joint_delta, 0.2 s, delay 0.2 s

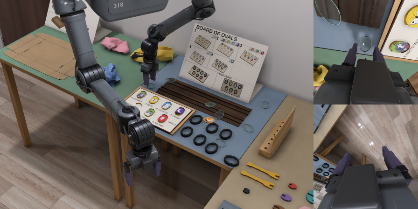R joints 19 -2 -7 78 1 -97 7, 537 -183 247, 0 0 -100, 0 -100 0, 94. L joints -25 33 -103 76 43 -41 102, -226 189 38, 0 0 -100, 50 -87 0, 48. Torso joints 772. Base. Camera 1437 -554 1361, -70 33 -63, 43 90 0

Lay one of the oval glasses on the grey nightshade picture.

L500473520436460528524500
